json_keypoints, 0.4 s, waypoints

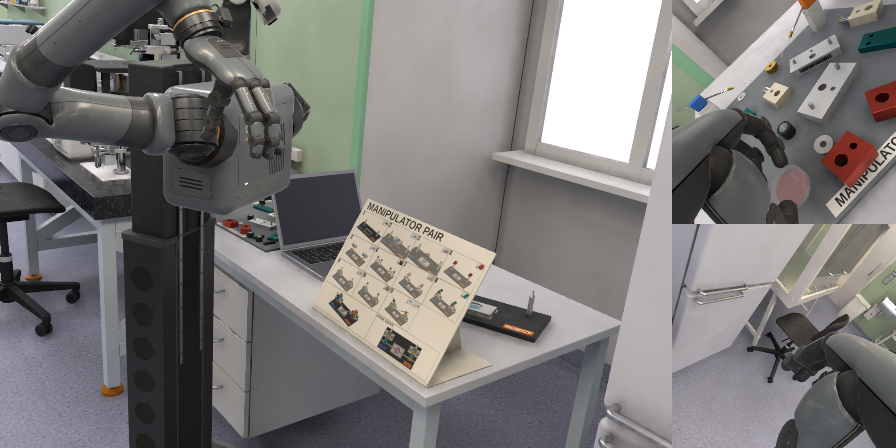R 337 -446 533, 0 0 -100, 98 -19 0, 96, tips 17 -13 122, 29 106 123, 6 107 125, -18 107 121. L -353 599 41, 0 -1 -100, -61 -79 1, 18, tips 17 -22 107, 26 -70 109, 6 -44 72, -13 -40 64. Base. Camera 813 -1224 715, -37 88 -31, 91 41 7
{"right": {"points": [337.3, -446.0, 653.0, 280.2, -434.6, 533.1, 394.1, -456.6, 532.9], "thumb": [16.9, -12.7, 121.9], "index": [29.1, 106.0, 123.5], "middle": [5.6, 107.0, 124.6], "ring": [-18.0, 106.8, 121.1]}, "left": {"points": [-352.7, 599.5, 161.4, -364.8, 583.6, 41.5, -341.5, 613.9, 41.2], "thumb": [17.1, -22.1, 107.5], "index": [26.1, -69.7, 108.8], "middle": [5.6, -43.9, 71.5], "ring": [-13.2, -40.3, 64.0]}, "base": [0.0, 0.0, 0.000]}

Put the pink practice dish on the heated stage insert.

{"right": {"points": [338.0, -447.1, 652.5, 280.9, -435.5, 532.6, 394.8, -457.4, 532.3], "thumb": [16.8, -12.7, 121.9], "index": [29.1, 105.9, 123.5]}, "left": {"points": [-293.5, 608.0, 260.0, -300.9, 598.6, 140.1, -286.1, 616.9, 140.0], "thumb": [18.2, -29.1, 106.2], "index": [25.5, -62.2, 106.5], "middle": [5.6, -43.9, 69.7], "ring": [-13.2, -40.8, 62.4]}}
